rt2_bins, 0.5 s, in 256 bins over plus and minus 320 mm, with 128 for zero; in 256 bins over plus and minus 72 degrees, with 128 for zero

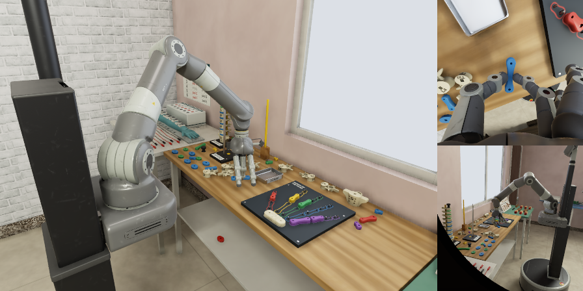R 593 165 64, -4 -8 -100, -48 -87 9, 8, tips 0 -17 176, 30 113 166, 0 15 178, -30 113 166. Base. Camera -127 -684 644, 53 76 -37, 82 -58 0

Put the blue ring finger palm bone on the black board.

0 130 78 130 127 129 141 255 128 128 128 128 128 128 128 128 128 128 128 128 128 128 128
